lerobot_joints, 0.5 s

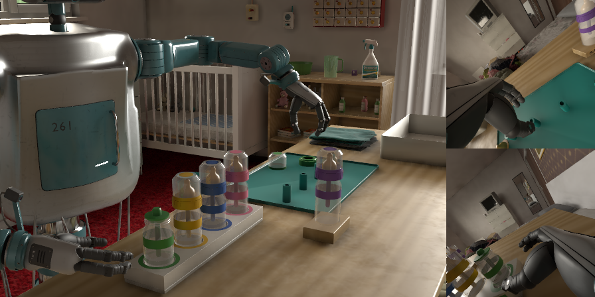R joints 35 58 -56 105 -13 8 147, 500 -141 885, 6 96 -26, 100 -6 0, 73, tips 15 3 124, 21 91 126, 4 90 126. L joints 99 117 -93 115 71 -54 30, 343 592 954, 0 0 -100, -90 -44 0, 44, tips 15 -17 124, 22 -76 125, 4 -76 125. Torso joints 265. Base. Camera 1260 -578 1291, -71 66 -25, 68 73 -1
{"right_j1.pos": 34.9, "right_j2.pos": 58.1, "right_j3.pos": -55.9, "right_j4.pos": 104.7, "right_j5.pos": -13.2, "right_j6.pos": 7.5, "right_j7.pos": 147.1, "right_grip.pos": 76, "right_thumb_x.pos": 14.9, "right_thumb_y.pos": 2.6, "right_thumb_z.pos": 124.4, "right_index_x.pos": 20.9, "right_index_y.pos": 90.7, "right_index_z.pos": 125.6, "right_middle_x.pos": 3.9, "right_middle_y.pos": 90.4, "right_middle_z.pos": 125.6, "left_j1.pos": 98.8, "left_j2.pos": 117.2, "left_j3.pos": -92.5, "left_j4.pos": 115.3, "left_j5.pos": 71.3, "left_j6.pos": -53.9, "left_j7.pos": 30.4, "left_grip.pos": 46, "left_thumb_x.pos": 14.8, "left_thumb_y.pos": -17.1, "left_thumb_z.pos": 124.3, "left_index_x.pos": 21.5, "left_index_y.pos": -76.1, "left_index_z.pos": 125.0, "left_middle_x.pos": 4.5, "left_middle_y.pos": -76.2, "left_middle_z.pos": 124.9, "t1.pos": 264.8, "forward.pos": 0.0, "left.pos": 0.0, "turn_left.pos": 0.0}

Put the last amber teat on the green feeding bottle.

{"right_j1.pos": 34.9, "right_j2.pos": 58.1, "right_j3.pos": -55.9, "right_j4.pos": 104.8, "right_j5.pos": -13.2, "right_j6.pos": 7.4, "right_j7.pos": 147.1, "right_grip.pos": 76, "right_thumb_x.pos": 14.8, "right_thumb_y.pos": 2.8, "right_thumb_z.pos": 124.5, "right_index_x.pos": 20.8, "right_index_y.pos": 90.6, "right_index_z.pos": 125.7, "right_middle_x.pos": 4.0, "right_middle_y.pos": 90.0, "right_middle_z.pos": 125.6, "left_j1.pos": 100.5, "left_j2.pos": 114.6, "left_j3.pos": -98.0, "left_j4.pos": 90.0, "left_j5.pos": 80.9, "left_j6.pos": -47.0, "left_j7.pos": 14.5, "left_grip.pos": 46, "left_thumb_x.pos": 14.9, "left_thumb_y.pos": -17.2, "left_thumb_z.pos": 124.3, "left_index_x.pos": 21.5, "left_index_y.pos": -76.2, "left_index_z.pos": 125.0, "left_middle_x.pos": 4.5, "left_middle_y.pos": -76.2, "left_middle_z.pos": 124.9, "t1.pos": 264.6, "forward.pos": 0.0, "left.pos": 0.0, "turn_left.pos": 0.0}
